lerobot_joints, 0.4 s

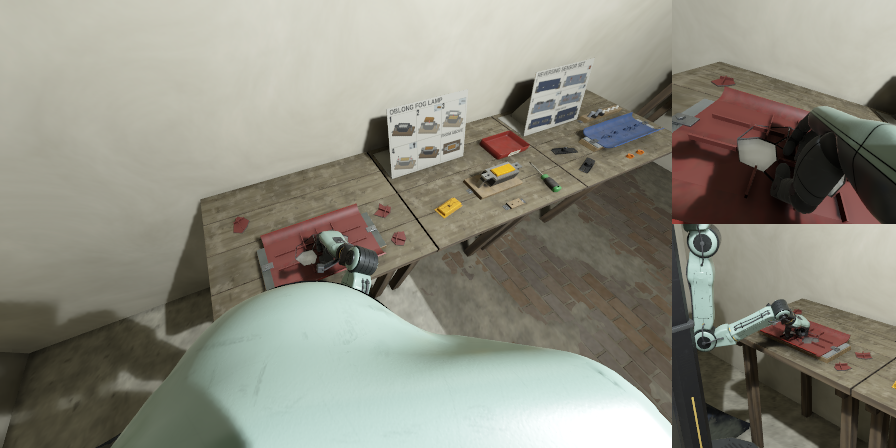R joints 35 -12 127 35 -85 -18, 449 -69 30, 8 34 -94, 100 -7 7, 6, tips 22 38 129, 24 75 130, 8 52 89, -14 48 80. Torso joints 674. Camera 97 -21 781, 52 -16 -84, -30 -96 0
{"j1.pos": 34.6, "j2.pos": -12.4, "j3.pos": 127.0, "j4.pos": 34.6, "j5.pos": -85.1, "j6.pos": -18.3, "grip.pos": 6, "thumb_x.pos": 22.0, "thumb_y.pos": 37.8, "thumb_z.pos": 128.6, "index_x.pos": 23.7, "index_y.pos": 74.7, "index_z.pos": 130.4, "middle_x.pos": 8.0, "middle_y.pos": 52.1, "middle_z.pos": 88.9, "ring_x.pos": -13.7, "ring_y.pos": 48.1, "ring_z.pos": 79.8, "t1.pos": 673.7}

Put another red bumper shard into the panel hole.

{"j1.pos": 30.3, "j2.pos": -8.4, "j3.pos": 129.2, "j4.pos": 33.8, "j5.pos": -90.5, "j6.pos": -18.0, "grip.pos": 6, "thumb_x.pos": 22.1, "thumb_y.pos": 37.9, "thumb_z.pos": 129.3, "index_x.pos": 23.9, "index_y.pos": 75.0, "index_z.pos": 130.4, "middle_x.pos": 8.0, "middle_y.pos": 52.2, "middle_z.pos": 89.2, "ring_x.pos": -13.7, "ring_y.pos": 48.1, "ring_z.pos": 79.9, "t1.pos": 673.7}
